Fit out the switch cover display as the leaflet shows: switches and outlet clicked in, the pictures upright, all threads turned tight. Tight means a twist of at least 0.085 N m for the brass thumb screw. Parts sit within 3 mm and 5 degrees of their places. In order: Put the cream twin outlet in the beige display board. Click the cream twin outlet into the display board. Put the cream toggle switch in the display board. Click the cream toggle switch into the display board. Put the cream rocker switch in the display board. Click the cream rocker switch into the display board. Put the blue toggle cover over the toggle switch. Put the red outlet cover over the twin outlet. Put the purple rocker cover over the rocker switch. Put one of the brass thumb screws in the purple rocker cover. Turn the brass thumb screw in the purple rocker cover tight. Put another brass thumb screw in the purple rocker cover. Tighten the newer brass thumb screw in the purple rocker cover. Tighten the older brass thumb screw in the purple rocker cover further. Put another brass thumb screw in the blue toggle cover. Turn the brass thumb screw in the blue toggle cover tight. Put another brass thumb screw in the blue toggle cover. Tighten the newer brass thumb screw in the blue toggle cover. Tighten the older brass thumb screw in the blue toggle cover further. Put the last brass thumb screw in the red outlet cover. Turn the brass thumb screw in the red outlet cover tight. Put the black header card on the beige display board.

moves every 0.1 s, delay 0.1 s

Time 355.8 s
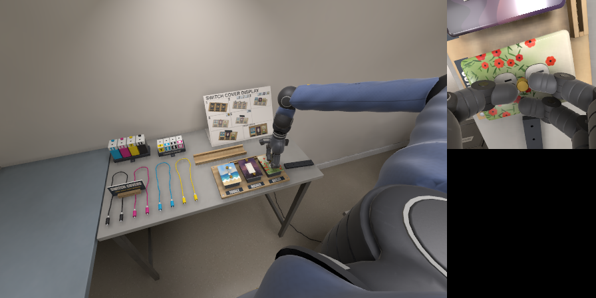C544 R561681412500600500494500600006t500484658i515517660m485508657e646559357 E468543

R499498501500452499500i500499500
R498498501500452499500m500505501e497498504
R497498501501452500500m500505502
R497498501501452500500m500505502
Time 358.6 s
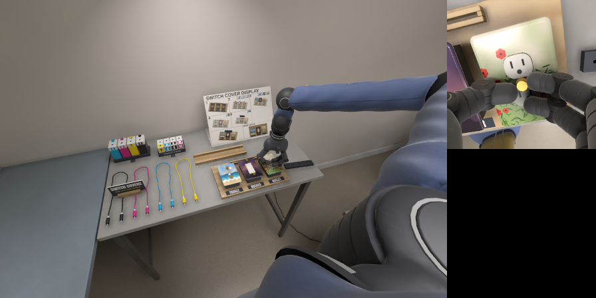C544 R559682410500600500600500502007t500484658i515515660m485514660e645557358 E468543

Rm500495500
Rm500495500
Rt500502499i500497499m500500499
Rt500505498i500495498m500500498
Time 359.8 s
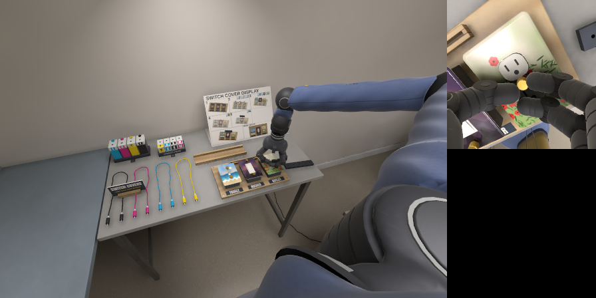C544 R558681410500600500595500469001t500486658i515514660m485506657e645558358 E468543

R498499501499548500500
R498499501499549500500
R499499501500548500500
R499499501500548500500
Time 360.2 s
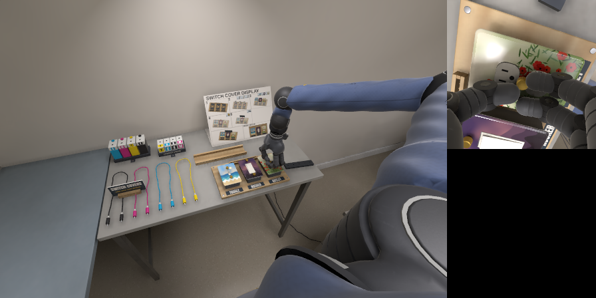C544 R557681411500600500543500410000t500486658i515514661m485505657e644559359 E468543

R500499501499548500500
R501499501499548500500
R501499501499548500500
R502499501500548500500
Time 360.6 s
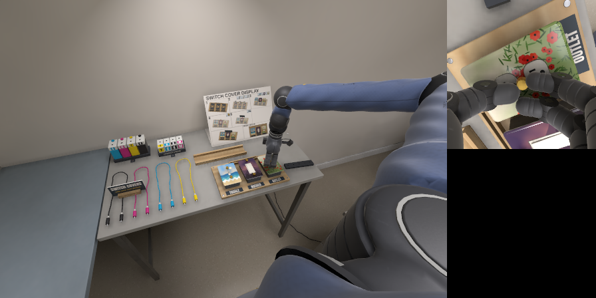C544 R557681413500600500473500404001t500486658i515514661m485505657e644560359 E468543

R502499500500547500500
R502499499499547500500
R503499499499548500500
R503499498499548500500
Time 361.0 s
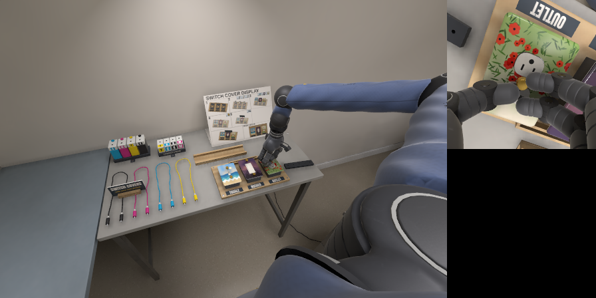C544 R557681414500600500417500445001t500486658i515514661m485505657e644561359 E468543

R503499498500548500500
R502499497500548500500
R502499497500548501500
R502499496499547501500
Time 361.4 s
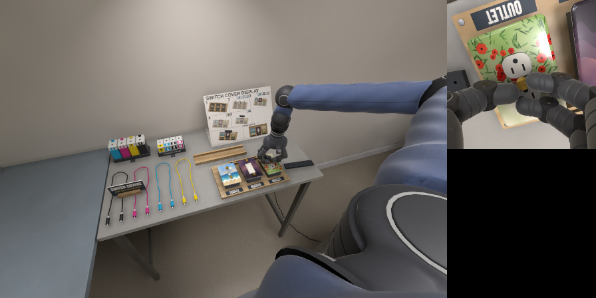C544 R559681414500600500401500514001t500486658i515514661m485505657e644562358 E468543

R502498496499547500500
R501499495500548500500
R501498495500548500500
R500498495500548501500
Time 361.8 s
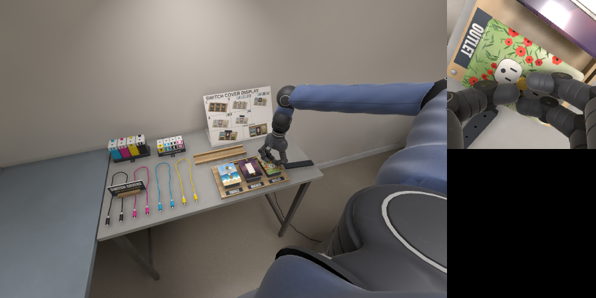C544 R560681413500600500435500576001t500486658i515514661m485505657e645562357 E468543

R500499495500548501500
R499498495500547500500
R498498496500541500500
R498498497500532501500e500490502
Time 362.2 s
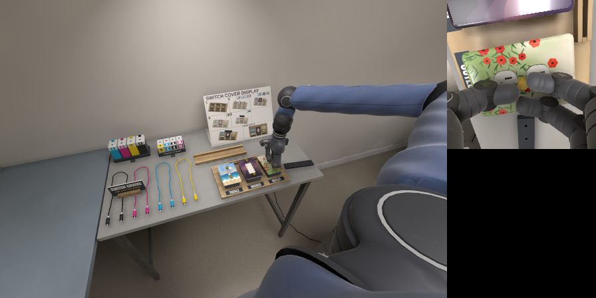C544 R561681412500600500492500600000t500486658i515514661m485505657e646563356 E468543

R498498498500519501500
R498499498500511500500
Re499493503
hold
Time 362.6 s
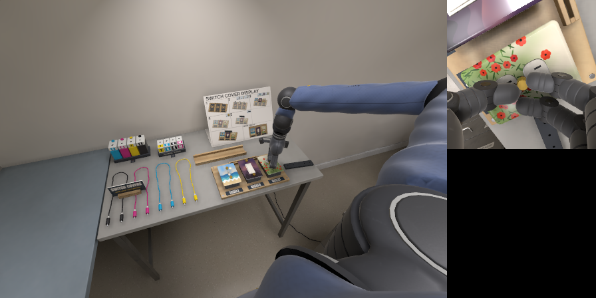C544 R561682411500600500524500597000t500487658i515514661m485505657e646561357 E468543

hold
R499498499
Rt500505497i500493496
Rt500502499i500497499
R499498499501500500500t500499500i500501500
R499499500501492500500t500498500i500502500m500502500
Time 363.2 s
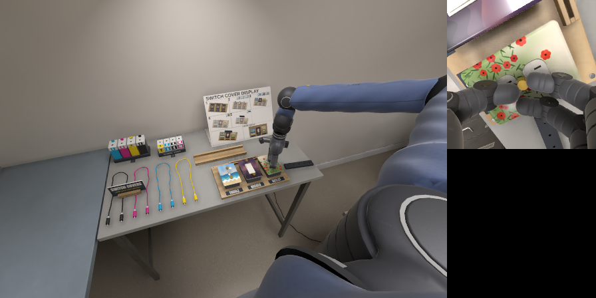C544 R561682411500600500524500597001t500486658i515514661m485505657e646559357 E468543

R499499501500479500500t500497500i500503500m500504500
R499498501500466500500t500496500i500504500m500505500
R499498502501457500500t500496500i500503500m500504500
R499498502501453500500i500501500
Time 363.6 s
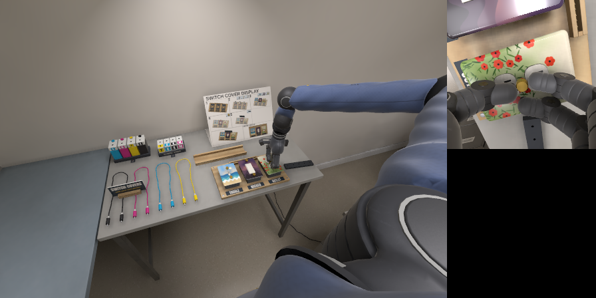C544 R560682412500600500495500600007t500483658i515517661m485508657e645559357 E468543

R499499501500452499500t500499500i500499499m500506501e497498504
R498499501500452499500m500506502
R497498501501452500500m500506502
R497498500500452500500
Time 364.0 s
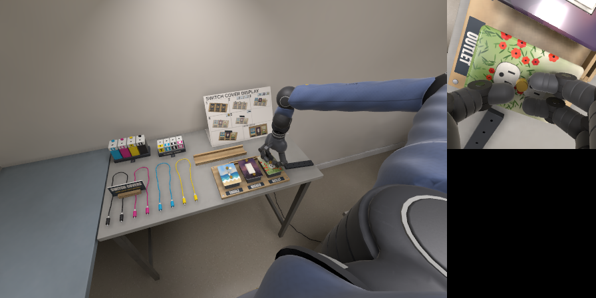C544 R560682413500600500431500572012t500481658i515518660m485513658e644559358 E468543

R497498499500452500500i500499500m500502501e497498504
R496498500501452500500
R496498499501452500500
R496499497500452499500
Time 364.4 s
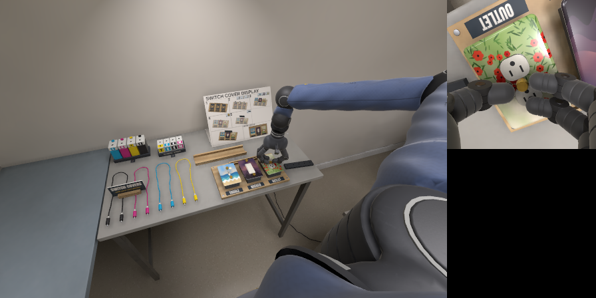C544 R559682414500600500400500509013t500481658i515517660m485516660e644558359 E468543

R496498498501452500500
R496498498501452500500e499498502
R497498496500453500500e498497503
R497498496500452500500e498498502
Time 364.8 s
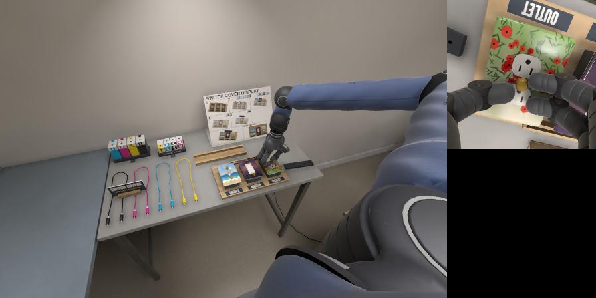C544 R557682413500600500420500441013t500481658i515517660m485516660e643558360 E468543

R498499496501452500500
R499498496501452500500
R500498495501452499500
R500498495500452499500
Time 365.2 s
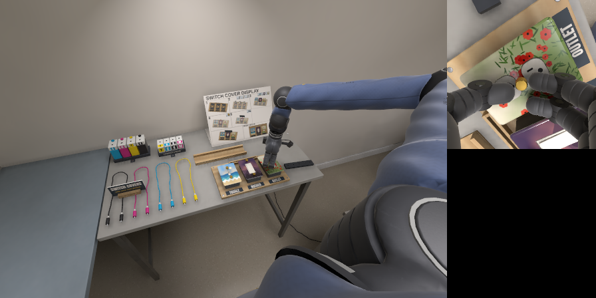C544 R557682412500600500479500402013t500481658i515517660m485516660e643557360 E468543

R500499495500452500500e501499500
R500499496500452500500e502497499
R501498496501453500500e502498498
R502498496501452500500
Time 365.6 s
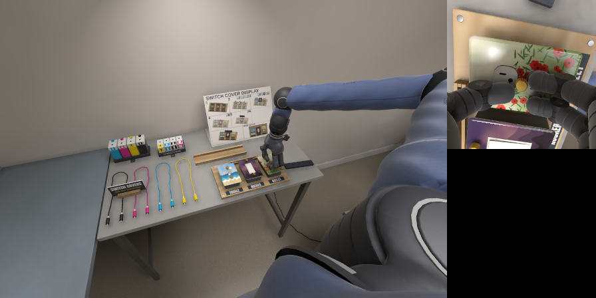C544 R557682411500600500541500409013t500481658i515517660m485516660e643557360 E468543

R503498496500452500500
R503498497500452500500
R502498498501457500500
R501499498501465500500
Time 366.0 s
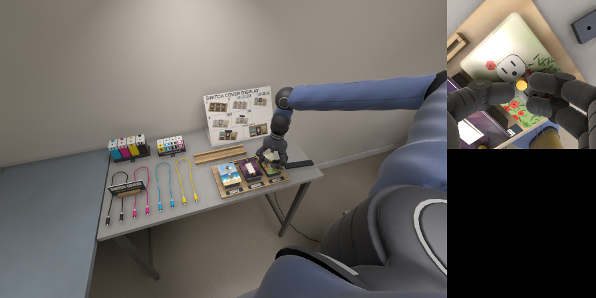C544 R558681410500600500594500467013t500481658i515517660m485516660e644557358 E468543

R501499498500477500500t500505500i500495500m500495500
R501498499500489500500
R500498499i500495499
Rt500504500i500501499m500495500
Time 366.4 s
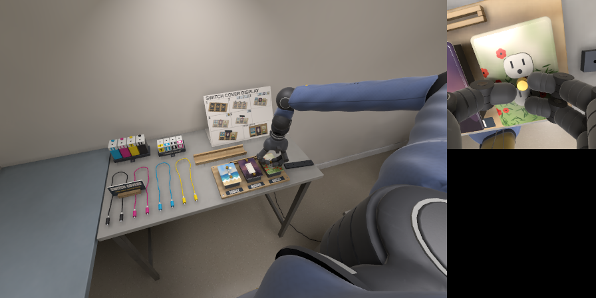C544 R559681410500600500600500503007t500484658i515515661m485514660e645557358 E468543

Rt500498500m500495500
Rt500498500
Rt500501499i500497499m500500499
Rt500505498i500494499m500500499
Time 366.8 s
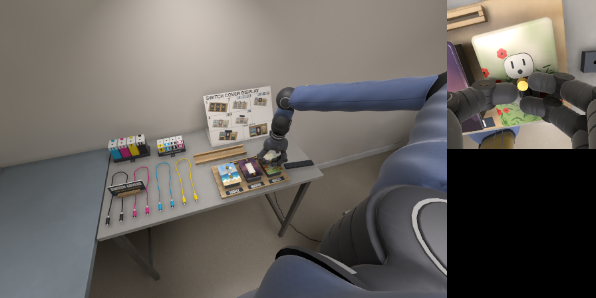C544 R558681410500600500600500503005t500484658i515516660m485508660e645557358 E468543

Rt500507497i500493498m500498498
Rt500504498i500495498m500499499
R499498499500507499500t500502499i500497498m500501500
R499498499500518500500
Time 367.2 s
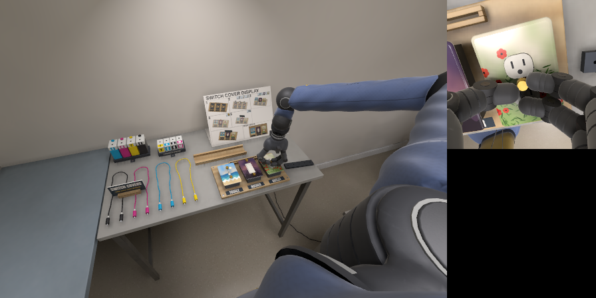C544 R558681410500600500600500503002t500486658i515514660m485507658e645557358 E468543

R498498499500529500500e499498502
R497498499500540500500
R496498500500546500500t500503498i500496499m500499500
R497498500500548500500t500504497i500495498m500498499
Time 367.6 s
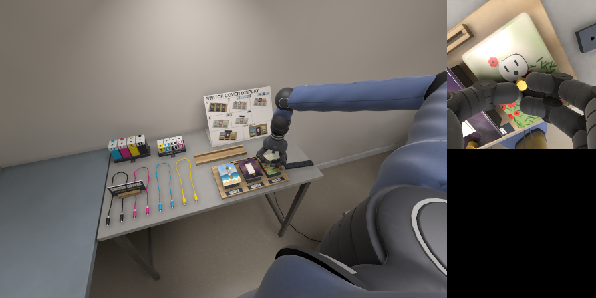C544 R558682410500600500593500462003t500486658i515514660m485509659e644557359 E468543

R497498501500548500500t500505497e498500503
R498498501500548500500t500506497i500495497m500498499
R498498501500548500500t500506497i500494497m500498499
R499498501500547500500t500507497i500493497m500497499
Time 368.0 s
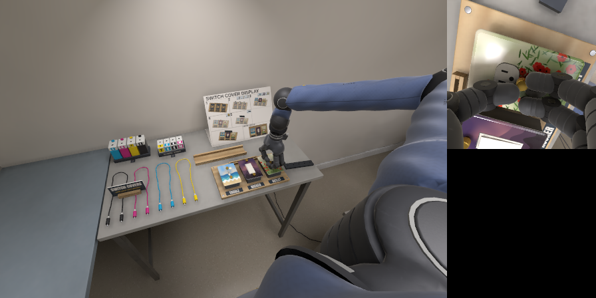C544 R557682411500600500545500411001t500486658i515514660m485507658e643558359 E468543

R499498502500547500500e499499502
R500498502500548501500
R501498501500548501500
R501498501500548500500
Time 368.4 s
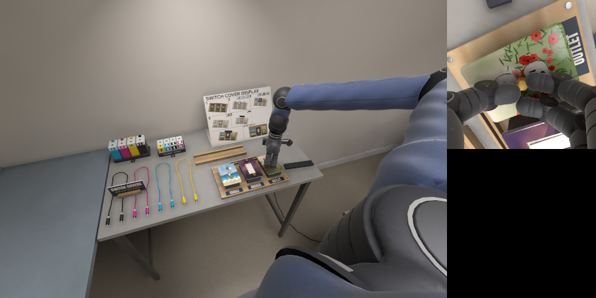C544 R557682412500600500475500403000t500487658i515514660m485505657e643558360 E468543

R502498501499548500500
R502498500500548500500
R502498499500548500500
R502498499500548500500
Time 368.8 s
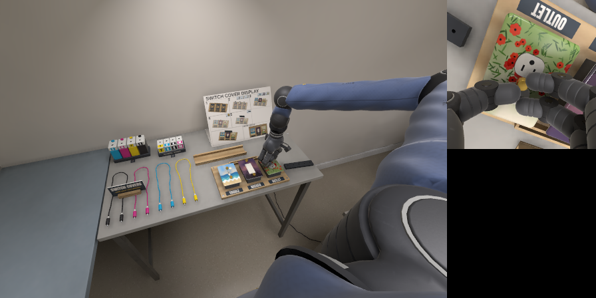C544 R557682414500600500417500444000t500487658i515514660m485504657e643559359 E468543

R502498499500548500500
R502498498500548500500
R502498497500548500500
R502498497500548500500
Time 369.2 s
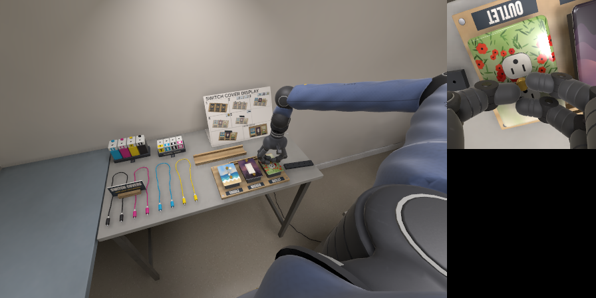C544 R559682414500600500400500503000t500487658i515514660m485504657e644560359 E468543

R502498497500548500500
R501498496500548501500
R501498496500547501500e502494500
R500498496500547500500e500494501
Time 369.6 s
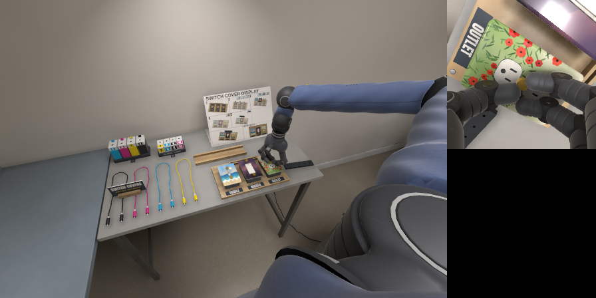C544 R560682413500600500434500575000t500487658i515514660m485504657e645561357 E468543

R500498496499551500500e500496501
R499498496499548500500
R499498496500539500500
R499498497500528500500
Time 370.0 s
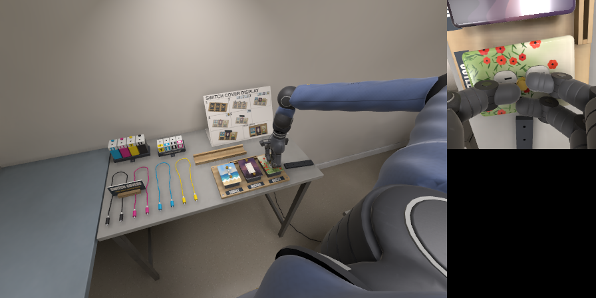C544 R561681412500600500497500600000t500487658i515514660m485504657e645558357 E468543

R499498498500514500500
hold
hold
R499498499500501500500t500504498i500495498
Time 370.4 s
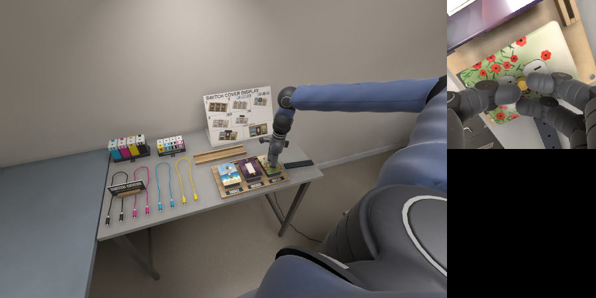C544 R561681411500600500523500597000t500488658i515514660m485504657e646559357 E468543

R499498499500499500500t500501499i500499499
R499498500501481500500t500499500i500501500m500501500
R499498502501462500500t500497500i500502500m500503500
R499498502500454500500t500496500i500503500m500504500
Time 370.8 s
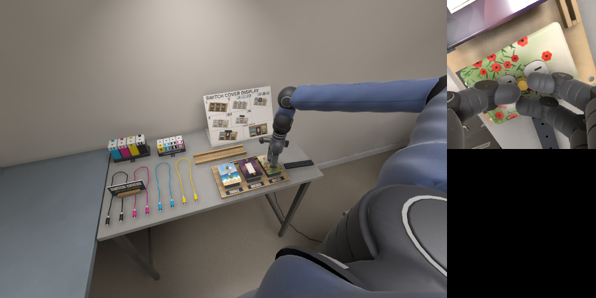C544 R561681411500600500513500599000t500487659i515515661m485504657e646559357 E468543

R498499502500452499500t500495500i500505500m500508501e497498504
R498499502501453499500t500496500i500503500m500509502
R498498502501453500500i500500499m500508502
R498498500500453500500m500505502
